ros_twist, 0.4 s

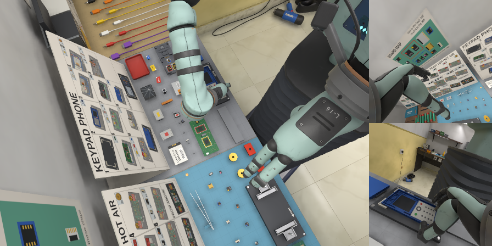R 278 -273 30, -18 -40 -90, -91 41 0, 34, tips 13 7 92, 13 71 93, 5 36 62. L 471 -28 463, 0 0 -100, -100 0 0, 81, tips 13 10 103, 18 -89 104, 3 -90 105. Base. Camera 614 -52 799, -23 -25 -94, -71 70 -1

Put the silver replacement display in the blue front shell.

right_twist: {linear: {x: 0.050, y: -0.073, z: 0.004}, angular: {x: 0.07, y: -0.05, z: -1.11}}
right_gripper: {position: 0.034}
right_thumb: {thumb_x: 0.000, thumb_y: 0.000, thumb_z: 0.000}
right_index: {index_x: 0.000, index_y: 0.000, index_z: 0.000}
right_middle: {middle_x: 0.000, middle_y: 0.000, middle_z: 0.000}
left_twist: {linear: {x: 0.000, y: 0.000, z: 0.000}, angular: {x: 0.00, y: 0.00, z: 0.00}}
left_gripper: {position: 0.081}
left_thumb: {thumb_x: 0.000, thumb_y: 0.000, thumb_z: 0.000}
left_index: {index_x: 0.000, index_y: 0.000, index_z: 0.000}
left_middle: {middle_x: 0.000, middle_y: 0.000, middle_z: 0.000}
cmd_vel: {linear: {x: 0.000, y: 0.000}, angular: {z: 0.000}}
